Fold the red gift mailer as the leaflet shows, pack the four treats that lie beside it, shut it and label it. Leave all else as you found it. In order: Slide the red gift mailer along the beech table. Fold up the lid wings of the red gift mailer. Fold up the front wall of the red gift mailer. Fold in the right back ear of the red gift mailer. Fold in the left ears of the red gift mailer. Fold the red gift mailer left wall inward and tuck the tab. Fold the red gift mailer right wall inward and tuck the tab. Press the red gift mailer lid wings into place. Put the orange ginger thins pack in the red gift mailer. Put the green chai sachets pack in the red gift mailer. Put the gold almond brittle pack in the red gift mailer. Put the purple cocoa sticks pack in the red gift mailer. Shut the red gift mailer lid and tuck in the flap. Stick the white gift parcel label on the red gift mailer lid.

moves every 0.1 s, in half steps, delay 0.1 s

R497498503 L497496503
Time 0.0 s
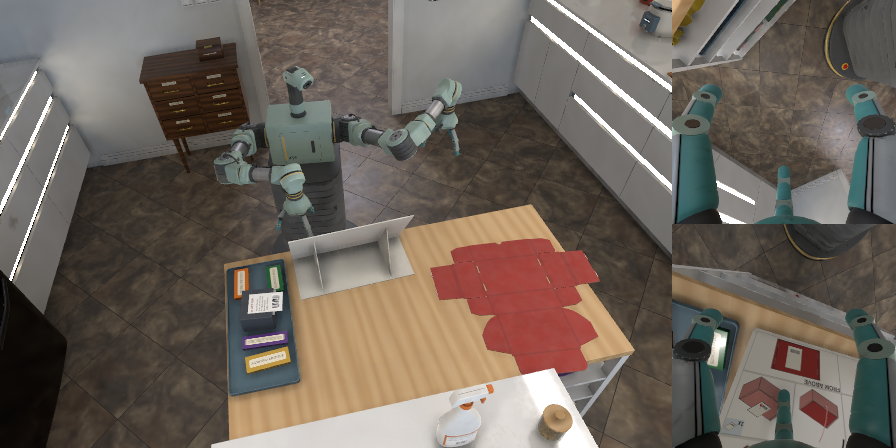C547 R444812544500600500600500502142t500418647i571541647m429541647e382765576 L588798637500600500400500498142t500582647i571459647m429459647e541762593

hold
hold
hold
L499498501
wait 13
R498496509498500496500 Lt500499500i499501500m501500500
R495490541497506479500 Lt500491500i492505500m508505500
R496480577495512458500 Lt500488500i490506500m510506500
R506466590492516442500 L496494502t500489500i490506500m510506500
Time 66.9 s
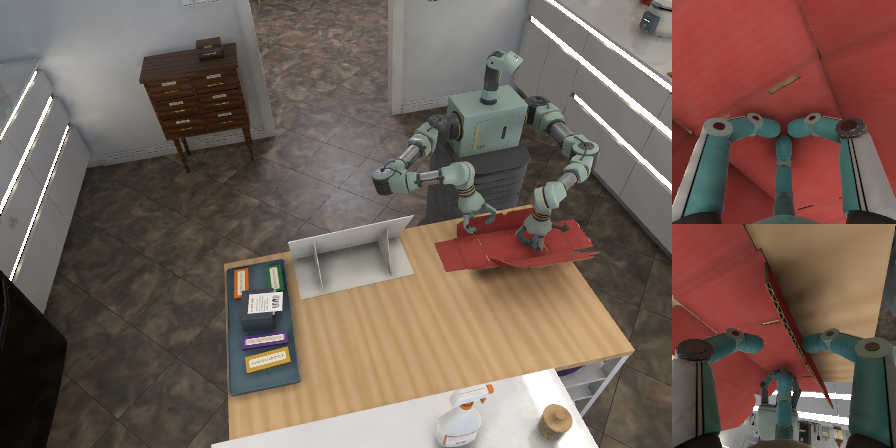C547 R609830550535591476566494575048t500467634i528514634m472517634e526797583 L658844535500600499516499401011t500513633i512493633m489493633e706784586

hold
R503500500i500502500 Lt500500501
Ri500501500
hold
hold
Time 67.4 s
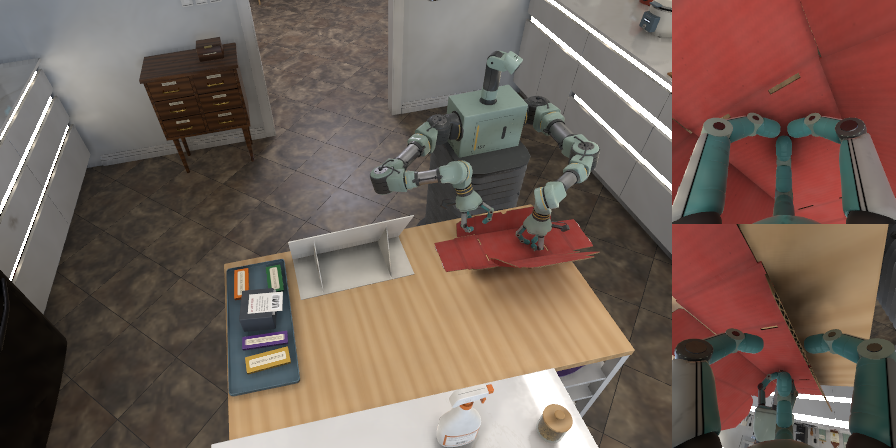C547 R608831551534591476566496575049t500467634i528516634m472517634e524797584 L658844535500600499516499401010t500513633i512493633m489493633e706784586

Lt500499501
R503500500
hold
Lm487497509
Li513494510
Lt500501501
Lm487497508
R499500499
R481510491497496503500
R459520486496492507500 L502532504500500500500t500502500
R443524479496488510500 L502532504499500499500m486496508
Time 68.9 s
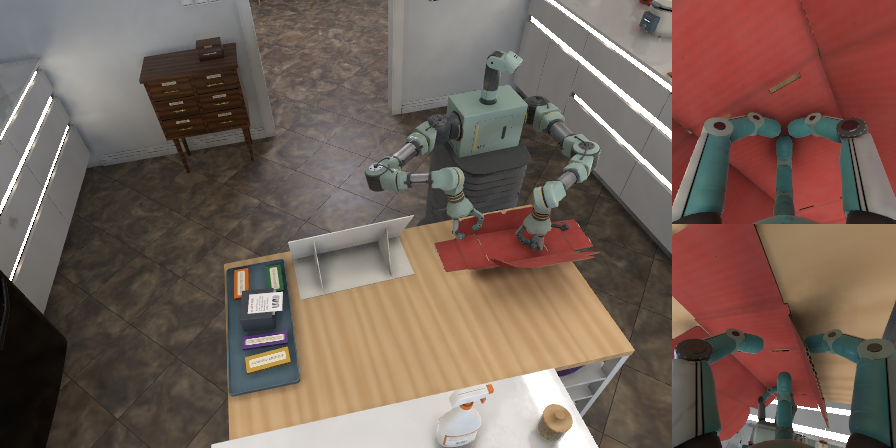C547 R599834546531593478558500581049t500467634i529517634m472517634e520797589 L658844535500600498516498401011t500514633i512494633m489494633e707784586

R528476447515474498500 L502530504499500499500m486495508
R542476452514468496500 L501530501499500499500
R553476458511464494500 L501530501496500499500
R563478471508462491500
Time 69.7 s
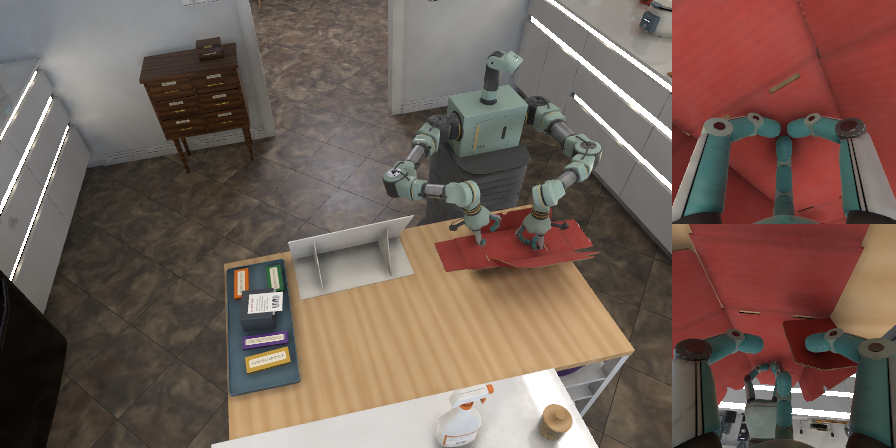C547 R614828535541591503525486596050t500467634i530516634m472517634e536794575 L658844535501600494516494401010t500513632i512493633m489494633e708784586

R475504504503496503500
R440512511504508511500 L500530503496500499500
R427518513504512514500
R421520487501506511500 L500530503497500500500
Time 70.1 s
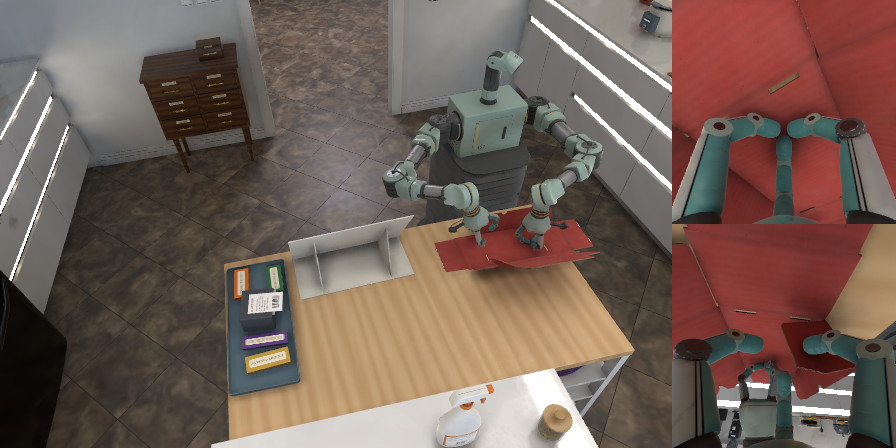C547 R610829537540591506522484596048t500467634i527516633m472517634e535794576 L658844535501600492516491402010t500513632i511493633m489494633e709784587

R420518448498498506500i501500500
R433516409493492499500 L500530503497500500500
R452514388487492494500i502501500 L501530501497500500500
R471514379482494490500 L501530501496500499500
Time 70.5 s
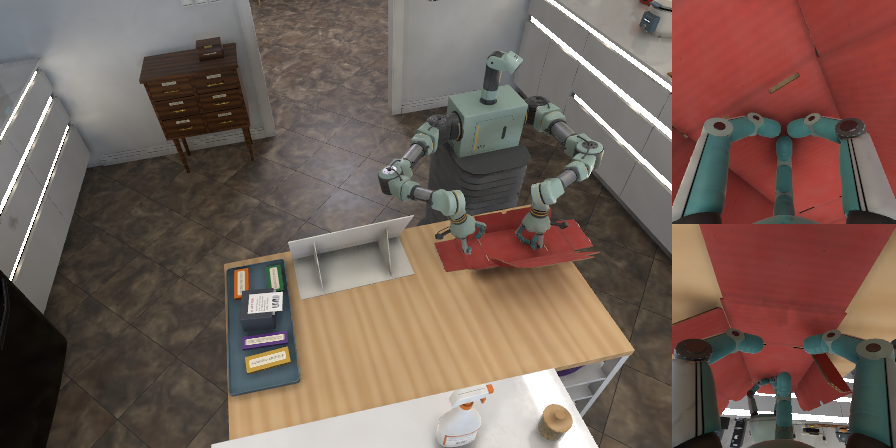C547 R598832528538592505522486597049t500467634i528516634m472517634e531793578 L658844535501600490516490402010t500513632i512494633m488494633e710784587

R487514376481496488500
R503522394485498487500 L501530501496500499500
R523530416489500488500 Li512493509
R545526455495500490500 L501530501497500500500
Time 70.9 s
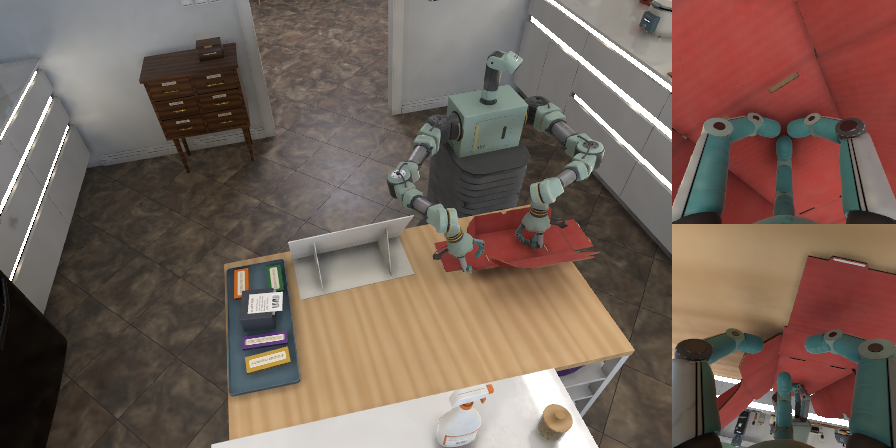C547 R596835509545589498518493598050t500467634i529517634m472517634e539794573 L658844535502599488515488402011t500513632i512493633m488494633e710784587

R560516486 L501528501497500500500
R552498511500504500500 L500528503496500499500m487495508
R534486528503508503500 Li512494509
R516478533503512505500 L500528503496500499500
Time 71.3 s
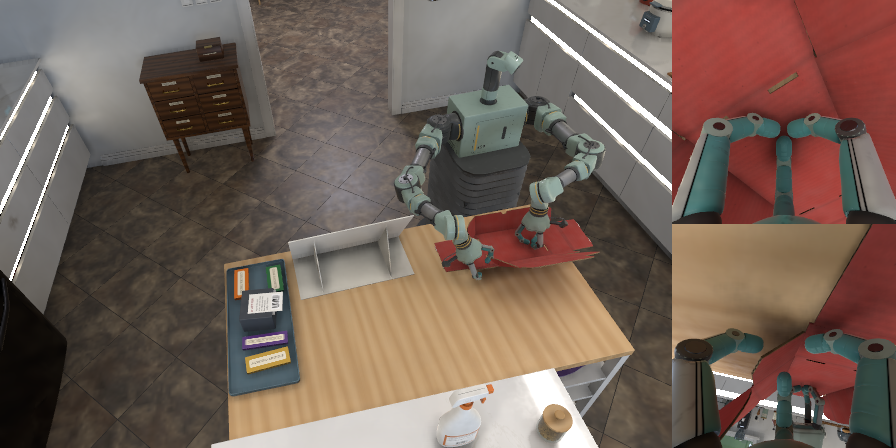C547 R604838506547588497519494598050t500467634i529517634m472517634e545796570 L658844535502599486515486402011t500513632i512493633m488493633e711784587

R511476536506516505500
R513478533509524508500 L501528501497502500500
R517482529510534509500 L501528501497502500500
R520484526511540512500 L501528501496500499500
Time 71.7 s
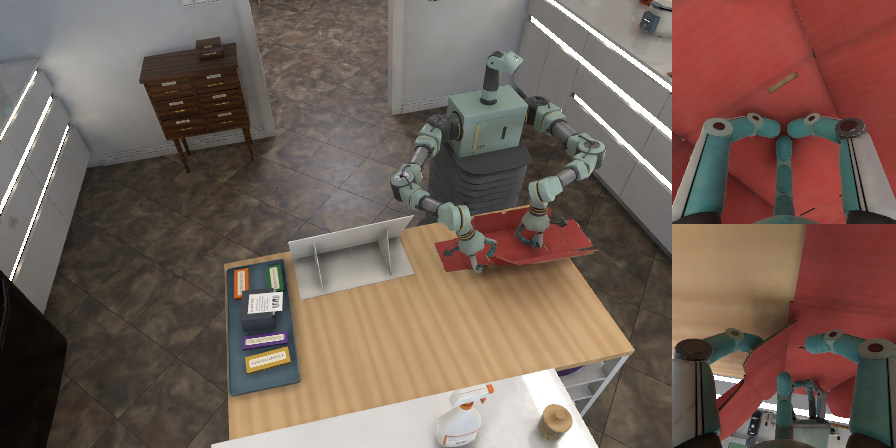C547 R606834511544590495530491595050t500466634i529517634m472517634e542795572 L658844535502599485515484402011t500513632i512493633m488493633e711784587

R523486525511544512500 L501528501496500499500
R523488523511544512500t500502499 L501528501496500499500i512495509m488495507
R524492518509544514500
R524494516507544514500 L501528501497500500500
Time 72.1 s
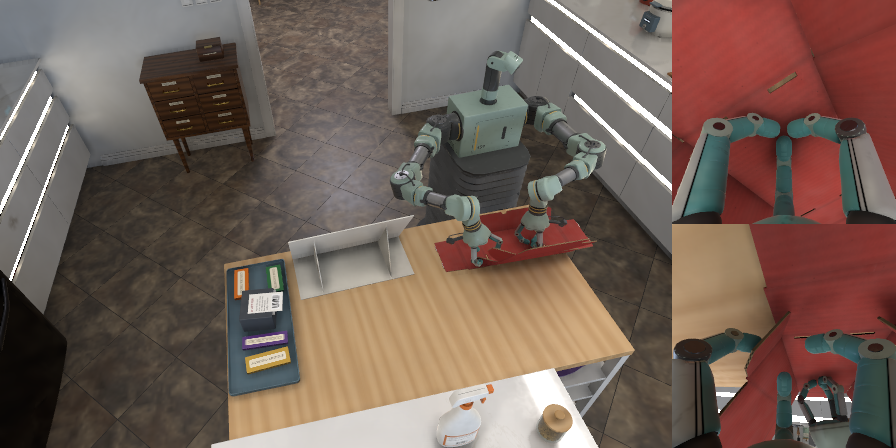C547 R608832515535593490553489584050t500466634i529517634m472517634e542793572 L658844535503598483514482403011t500513632i512493633m488493633e712784587

R525496514507544514500 L501528501496500502500
R525498514507544514500 L501528501494500500500
R525498514507544514500
R523498510511544515500t500501500 L501528501496500499500
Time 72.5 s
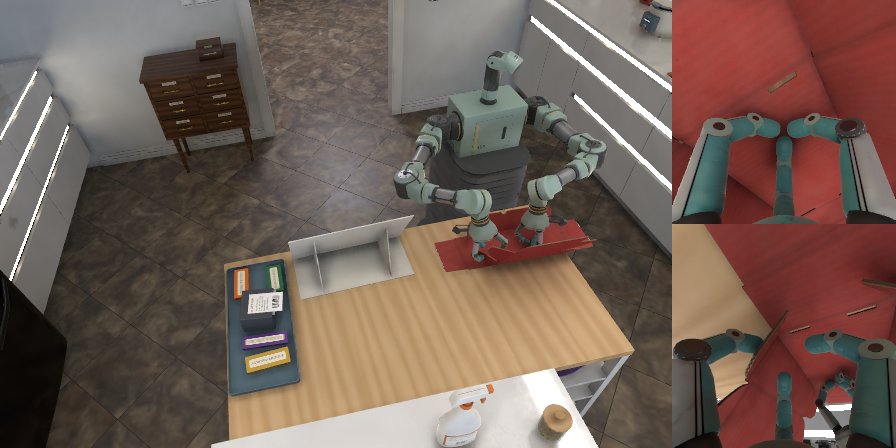C547 R612832517525596486573491568050t500467633i529517634m472517634e545791570 L658844535502598480514480403011t500513632i512493633m488493633e713784588

R517500507514544515500
R516502503516542515500 L501528501496500499500i511495509m489495507
R511502502516542515500
R511500502516542515500 L503528500496500499500
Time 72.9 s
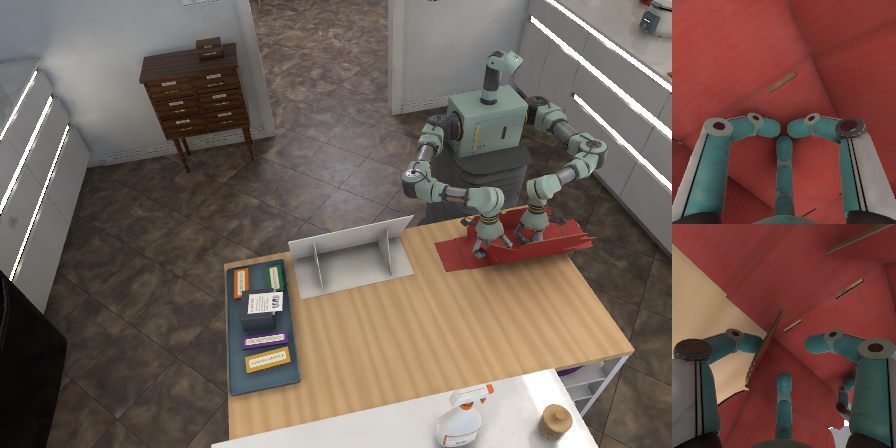C547 R614832518513598489588493547050t500467634i529517634m472517634e551788567 L657844535503598479514478403011t500513632i512493633m488494633e713784588

R511502502516542515500 Li511495509
R511502502516542515500 L501528499496500499500
R510502501516540515500 Lm490495507
R508500499512528511500t500501500 L501528499497500500500
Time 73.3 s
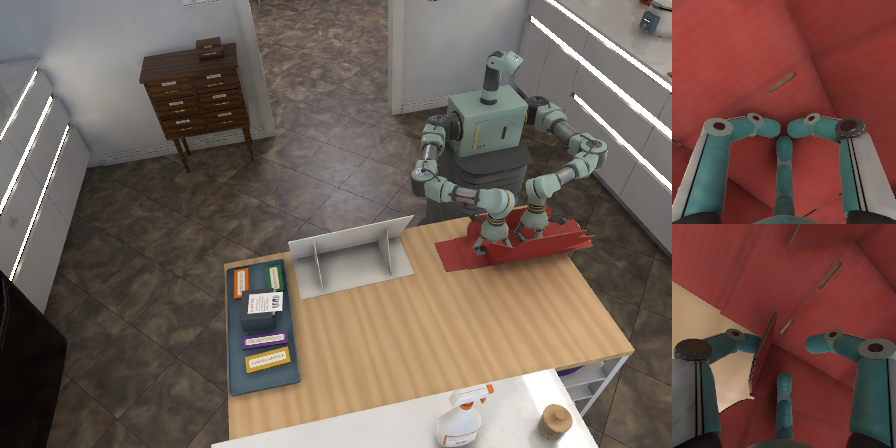C547 R616833519503600496597498523050t500467634i529517634m472517634e559785565 L657844535504597477514476404011t500513632i512493633m488494633e713784588

R506500500
hold
Rt500501500 Li511496508
Lm491495507
hold
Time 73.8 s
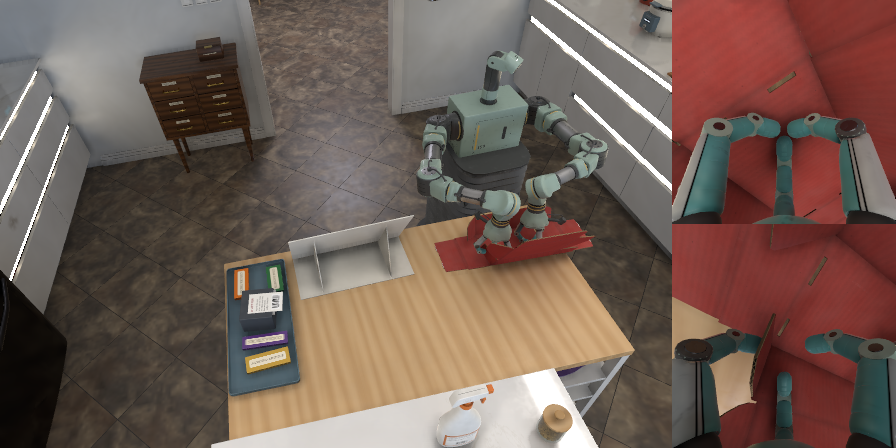C547 R616833519499600500599501514050t500467634i529517634m472517634e564784564 L657844535503597476514476404011t500513632i512493633m488494633e714784588

Rt500500501i495497499m504497499
R500502500t500499500
L503528500i510496508
R499502499i495497500m505497500 Lm491495506
R499500499t500501500i495497500
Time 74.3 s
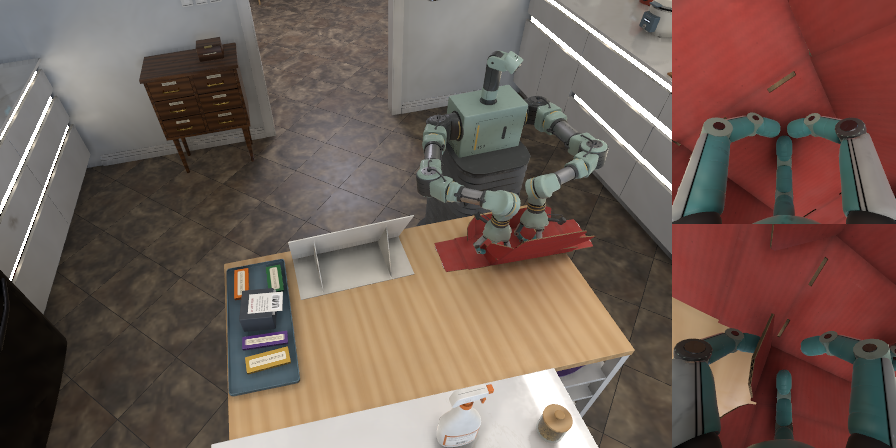C547 R616833519499600500599501514044t500466634i524514633m476514633e564784564 L657844535503597476514476404011t500513632i512493633m488494633e714784588

Rt500501500m505497500 Li510496508
R497498500i495497500m505497500
Ri495497500m505497500
Rm505497500 Lm492494506
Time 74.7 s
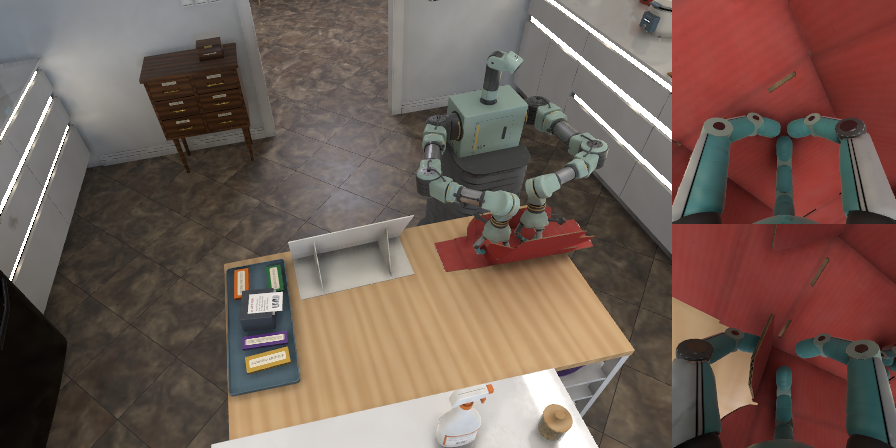C547 R616833519499600500599500514035t500467634i519511633m481511633e564784564 L657844535503597476514476404011t500513632i512493633m488494633e714784588

R500500500i495497500m505497500
R499500499i495497500m505497500 Li509496508
Ri495497500m505497500
Ri495497500m505497500
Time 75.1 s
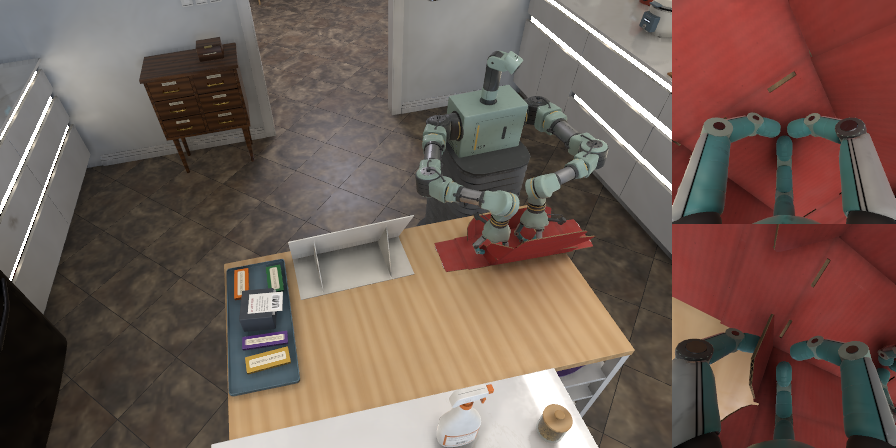C547 R616833519500600500599500514026t500467634i513508633m487507633e563784564 L657844535503597476514476404011t500513632i512493633m488494633e714784588

R497500500i495497500m505497500
Ri495497500m505497500
Ri495497500m505497500
R500498500i497498499m503499499 Lm493494506
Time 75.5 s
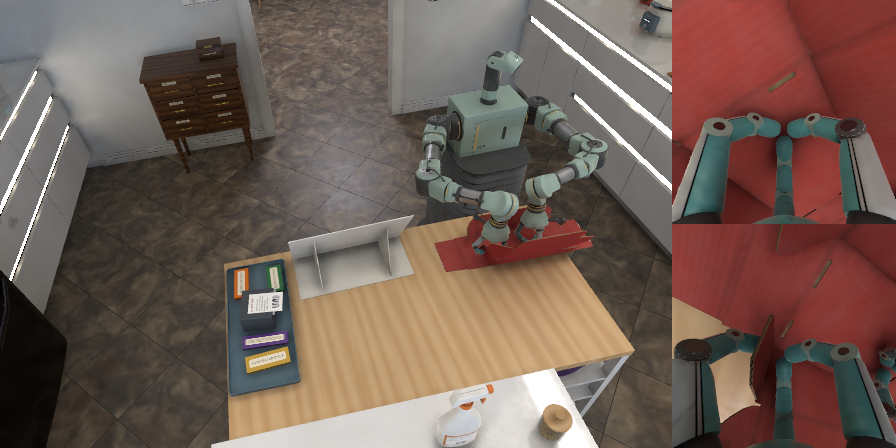C547 R615833519500600500599500514018t500467634i508504633m493504633e563784564 L657844535503597476514476404011t500513632i512493633m488494633e714784588

R500498500t500505498i494497495m506497495
R499502504499500499500t500512494i487493487m513493487
R498510514493500499500t500518491i481490480m519490480
R497516521486500498500t500516492i480490479m521491479 Lm493494505
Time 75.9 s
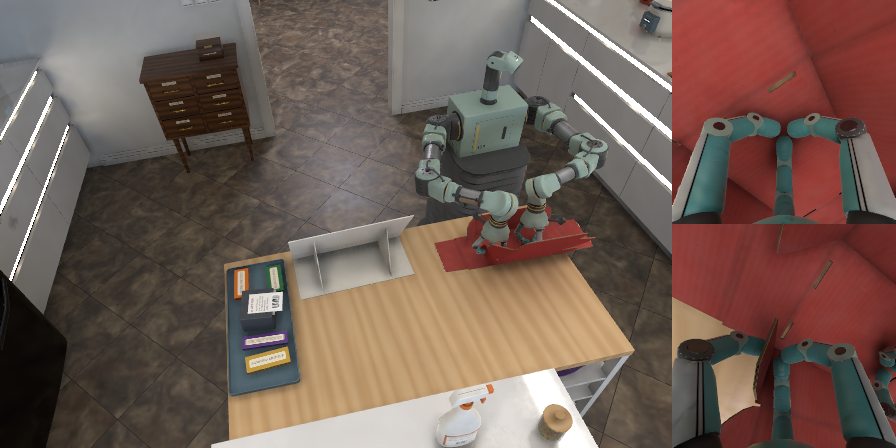C547 R615833519500600500599500514008t500474631i505501630m495499630e562784564 L657844535503597476514476404011t500513632i512493633m488494633e714784588

R497522524483500498500t500514493i477491481m524492481 Li508497507
R497526524481500497500t500510495i478492484m522493484
R497530521483500498500t500512494i476491482m524492482
R497536519483502498500t500512493i476492480m524493480 Lm494493505
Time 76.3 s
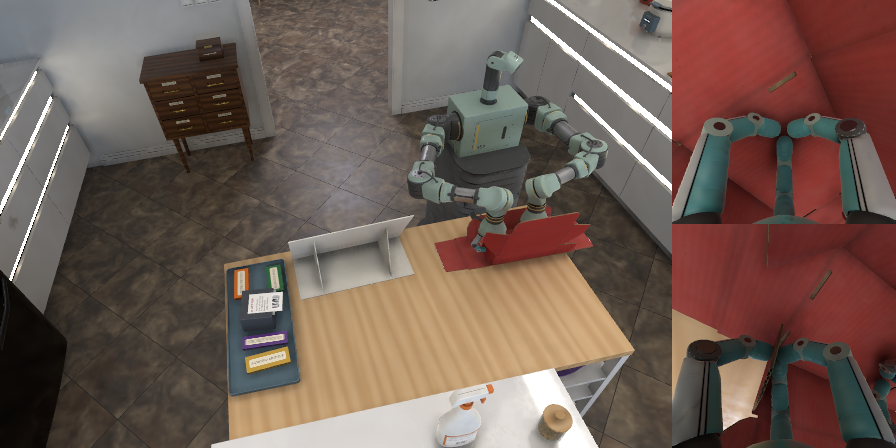C547 R614836523501599490599500515005t500480630i505497631m495496631e556788566 L658844535503597476514476404011t500513632i511494633m488494633e714784588

R498538514483502498500t500515492i474491478m526492478
R498540511487502497500t500515491
R499542507m525491477
R499550507500500500500i474490476 Lm495493505
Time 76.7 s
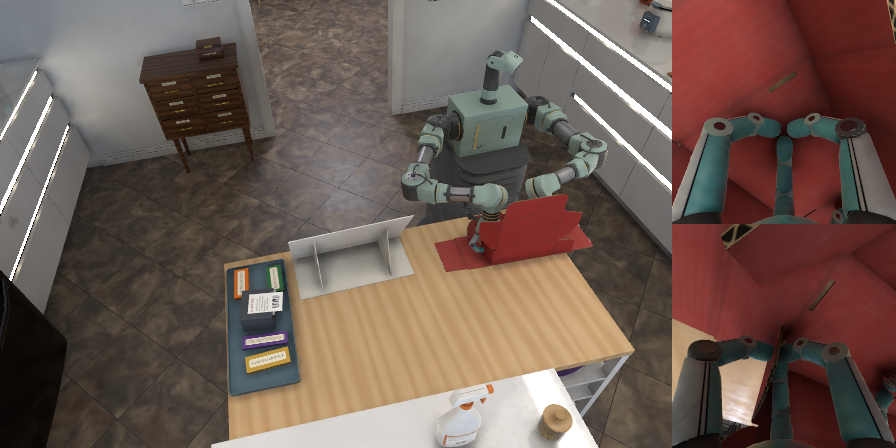C547 R614840525503598479599500514004t500481629i505498632m496497632e551792568 L658844535503597476514476404011t500513632i511494633m488494633e714784588

R502552504 Li508496507
R502546504t500514493m525491476
hold
hold
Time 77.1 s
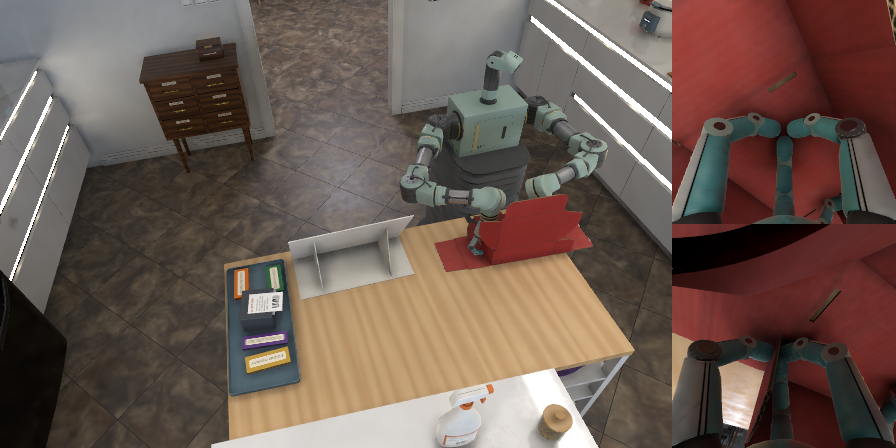C547 R614844525503598478599501515004t500481629i505498632m496497632e550795568 L658844535503597476514476404011t500513632i512494633m488494633e714784588

hold
L501500501t500509500i517491506m487488504
L502468504t500517501i526485505m478482503
L502426515t500520505i539478509m466476508
L503388530499498501500t500522512i540476509m466478509e516436515
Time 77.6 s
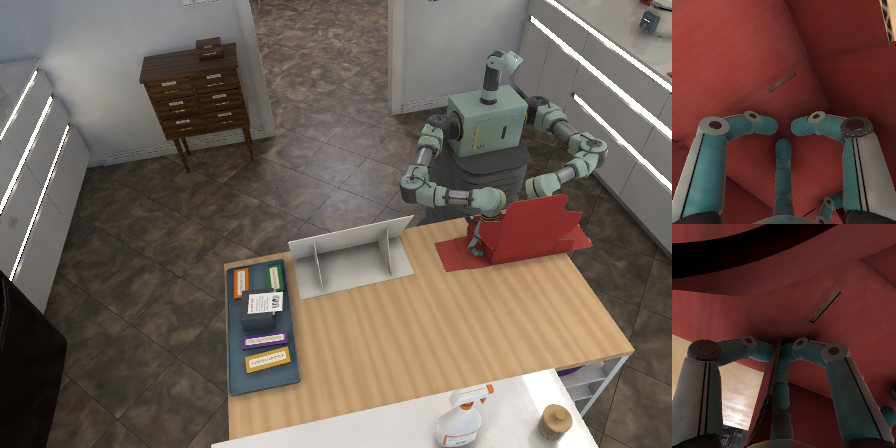C547 R614844525503598479599500515004t500480629i505497632m496497632e550796568 L658843535504597476514476404030t500521633i520489635m480486635e714783588

L511370545498492506500t500526512i523486507m479491508
L519380554499484513500t500528508i511493504m486496505
L530416556500472518500t500524503i505497502m490498503
L536454556501464523500t500516500i502499501m493498502
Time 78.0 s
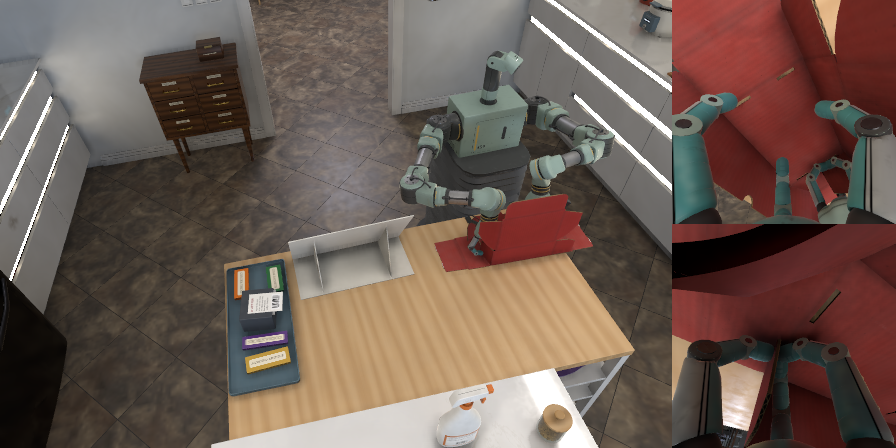C547 R614844525503598479599500515004t500481629i505497632m496497632e550796568 L659824541502597475518475405104t500552647i557467646m448468645e718772591

L542482555502460525500
L542494553500458527500
L542498553500458527500
L542498553500458527500m501500500
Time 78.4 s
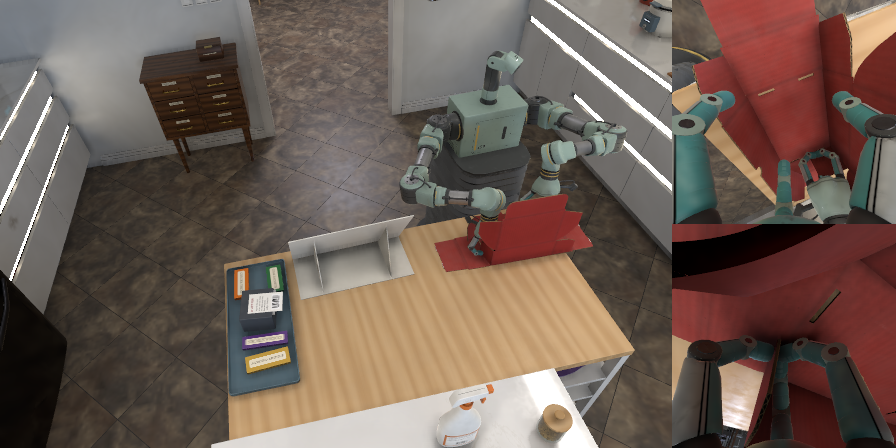C547 R614844525503598479599500515004t500481629i505497632m496497632e550796568 L665818550494597475541479411121t500568647i559466646m440466647e730773596

L542500553503458527500
L542498553502458528500
L543500551502458528500
L541504547502460525500
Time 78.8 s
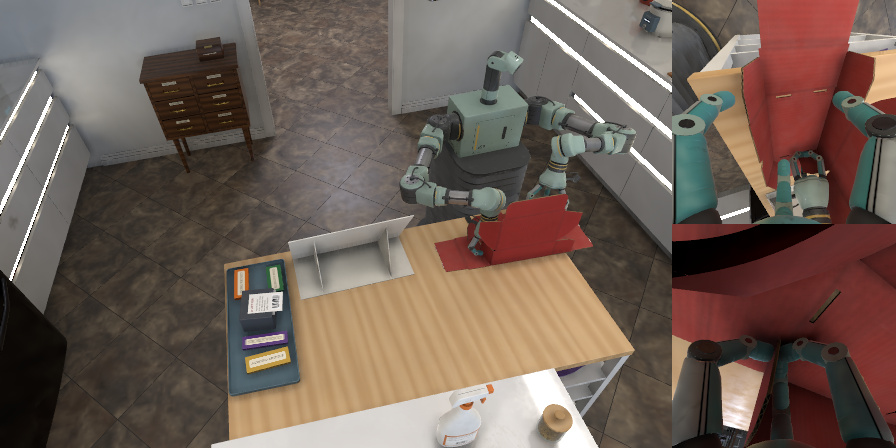C547 R614844525503598479599500515004t500480629i505497632m496497632e550796568 L671818559485595472564488424120t500568647i559466646m441466647e742779601

L536524526501468520500
L527546500501476514500
L518566476
L510568464
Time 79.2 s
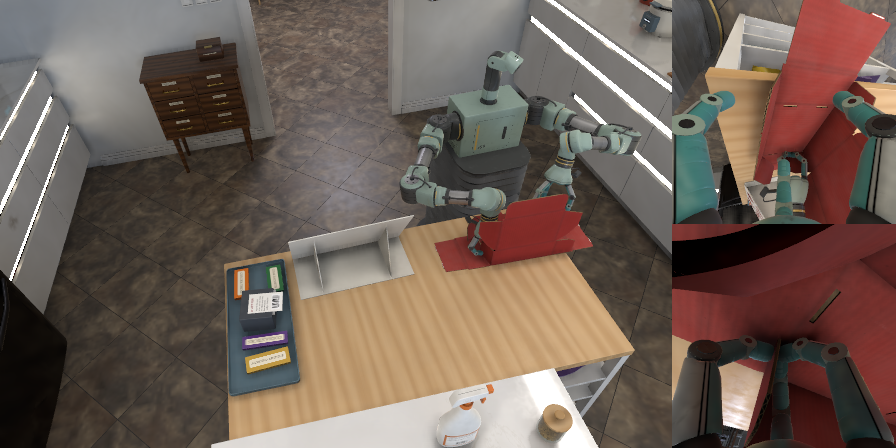C547 R614844525503598479599500515004t500480629i505497632m496497632e550796568 L677821564479593469579497439120t500568647i559466646m441466647e751787607

L507550471
hold
L500508494
hold
